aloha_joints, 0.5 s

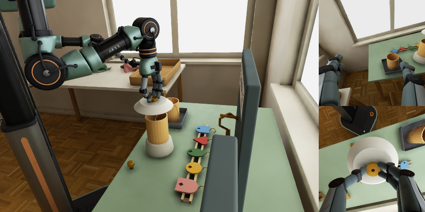R joints -12 5 120 5 -108 -28, 342 -253 268, 0 0 -100, 86 50 0, 24, tips 0 -20 145, 12 21 146, -12 21 146. L joints -22 25 104 94 -38 -7, 461 202 324, 69 -65 -32, -73 -62 -29, 126, tips 0 75 145, 12 -74 147, -12 -74 147. Torso joints 945. Base. Camera 56 -900 578, 39 81 -45, 88 -47 -8
[-0.378, 0.442, 1.823, 1.635, -0.655, -0.122, 1.00, 0.000, 0.075, 0.145, 0.012, -0.074, 0.147, -0.012, -0.074, 0.147, -0.214, 0.087, 2.094, 0.092, -1.880, -0.482, 0.19, 0.000, -0.020, 0.145, 0.012, 0.021, 0.146, -0.012, 0.021, 0.146, 0.945, 0.000, 0.000, 0.000]

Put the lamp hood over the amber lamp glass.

[-0.378, 0.443, 1.822, 1.640, -0.655, -0.126, 1.00, 0.000, 0.075, 0.145, 0.012, -0.074, 0.147, -0.012, -0.074, 0.147, -0.176, -0.033, 1.928, -0.033, -1.755, -0.718, 0.08, 0.000, -0.006, 0.139, 0.012, 0.010, 0.142, -0.012, 0.009, 0.143, 0.945, 0.000, 0.000, 0.000]
